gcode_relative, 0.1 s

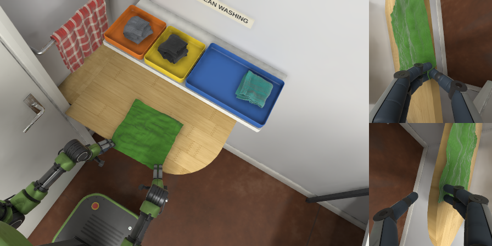R 461 -138 -13, 68 39 -62, 53 31 79, 50, tips 0 -34 146, 12 33 146, -12 33 147. L 450 128 11, 74 -28 -61, -58 21 -79, 0, tips 0 4 146, 12 -5 147, -12 -5 148. Base. Camera 246 -245 1284, 37 9 -93, 50 -86 11

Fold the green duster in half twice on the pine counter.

T1 G91 G1 X-2.4 Y-0.4 Z0.0 A0.0 B0.0 C0.0 S49.9
T2 G91 G1 X-0.7 Y-0.5 Z1.1
